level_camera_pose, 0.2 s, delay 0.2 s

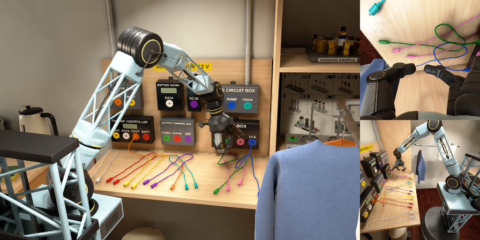R 178 696 1438, 25 96 -8, 46 -4 88, 18, tips 0 -22 158, 30 125 157, 0 19 160, -30 124 157. Base. Camera 836, -2 35 94, 100 5 0
R545674610525596492546496588018t500500500i500500500m500500500r500500500 B500500500

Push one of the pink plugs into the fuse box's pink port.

R545679603519596478587493549018i500501500m500501500
